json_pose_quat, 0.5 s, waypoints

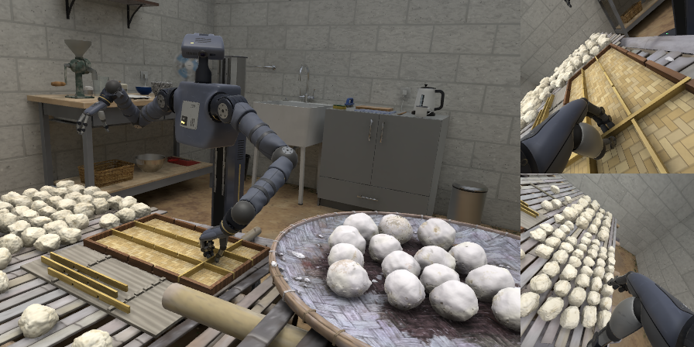R 382 -364 321, 0 0 -100, 100 0 0, 96, tips 15 -12 123, 21 106 124, 4 106 125, -13 107 122, -28 104 102. L 364 491 22, 1 -6 -100, -24 97 -6, 11, tips 14 -34 124, 24 -60 125, 7 -60 125, -10 -43 56, -21 -41 54. Base. Camera 1131 1428 623, -70 -68 -25, -71 71 6
{"right": {"position": [0.382, -0.364, 0.321], "rotation": [0.000, 0.707, 0.707, 0.000], "gripper": 0.096, "thumb": [0.015, -0.012, 0.123], "index": [0.021, 0.106, 0.124], "middle": [0.004, 0.106, 0.125], "ring": [-0.013, 0.107, 0.122], "little": [-0.028, 0.104, 0.102]}, "left": {"position": [0.364, 0.491, 0.022], "rotation": [0.001, -0.122, 0.992, -0.032], "gripper": 0.011, "thumb": [0.014, -0.034, 0.124], "index": [0.024, -0.060, 0.125], "middle": [0.007, -0.060, 0.125], "ring": [-0.010, -0.043, 0.056], "little": [-0.021, -0.041, 0.054]}, "base": [0.000, 0.000, 0.000]}

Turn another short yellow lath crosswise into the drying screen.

{"left": {"position": [0.393, 0.477, 0.072], "rotation": [0.007, -0.193, 0.981, -0.035], "thumb": [0.015, -0.033, 0.124], "ring": [-0.010, -0.041, 0.061], "little": [-0.021, -0.039, 0.057]}}
